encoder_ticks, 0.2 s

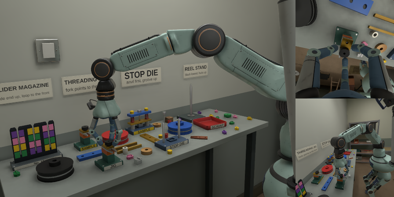R joints -44 43 60 -6 71 160, 450 435 97, 0 0 -100, -41 -91 0, 40, tips 0 -28 147, 25 14 147, -24 15 146. Torso joints 259. Base. Camera -243 922 414, 70 -69 -20, -71 -70 -4
1550,2532,2729,1979,2859,3867,40,0,-28,147,25,14,147,-24,15,146,259,0,0,2048

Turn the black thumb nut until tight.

1549,2525,2713,1979,2882,3866,40,0,-28,146,24,14,147,-24,15,146,259,0,0,2048
